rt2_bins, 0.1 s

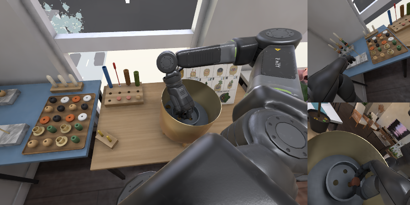R 232 -319 216, 0 0 -100, -100 0 0, 20, tips 15 29 124, 24 65 126, 7 63 125, -10 43 56, -22 41 51. L 372 403 339, 0 0 -100, -97 26 0, 96, tips 14 31 112, 21 -124 112, 4 -125 113, -13 -125 110, -29 -121 89. Base. Head -36 52. Camera 64 -44 675, 48 -36 -80, -59 -81 2

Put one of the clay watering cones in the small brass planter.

0 128 129 125 128 130 128 243 128 128 128 128 128 128 128 128 128 128 128 128 128 128 128 128 128 128 128 128 128 0 128 128 128 128 128 128 128 128 128 128 128 128 128 128 128 128 128 128 128 128
